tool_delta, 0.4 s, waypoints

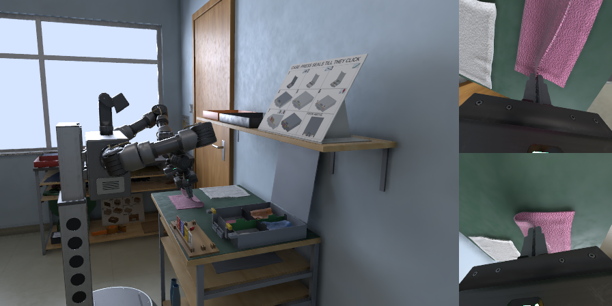R -203 523 1694, 19 93 30, -90 29 -34, 2. L -290 526 1905, 32 95 1, -87 30 -38, 3. Base. Camera 1381, 0 17 99, 100 -1 0

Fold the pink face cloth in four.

R501530509500500500502 L495527507499499500503
